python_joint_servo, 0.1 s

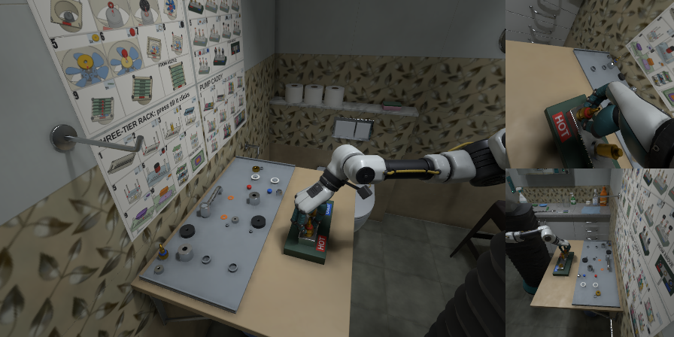R joints -10 32 105 41 -57 -16, 397 -342 84, 0 0 -100, 93 37 0, 20, tips 14 29 124, 23 64 125, 6 63 125, -9 40 60, -21 40 55. Torso joints 448. Base. Camera 497 196 638, 9 -83 -55, -100 -8 -3
arm.servo_j([-0.168, 0.563, 1.836, 0.723, -0.999, -0.283])
arm.gripper.move(0.020)
arm.move_thumb(0.014, 0.029, 0.124)
arm.move_index(0.023, 0.064, 0.125)
arm.move_middle(0.006, 0.063, 0.125)
arm.move_ring(-0.009, 0.040, 0.060)
arm.move_little(-0.021, 0.040, 0.055)
torso.move(0.448)
base.move(0.000, 0.000, 0.000)

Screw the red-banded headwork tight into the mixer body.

arm.servo_j([-0.190, 0.401, 1.872, 0.283, -1.017, 0.181])
arm.gripper.move(0.005)
arm.move_thumb(0.017, 0.039, 0.121)
arm.move_index(0.023, 0.059, 0.124)
arm.move_middle(0.006, 0.058, 0.123)
arm.move_ring(-0.009, 0.040, 0.059)
arm.move_little(-0.021, 0.041, 0.053)
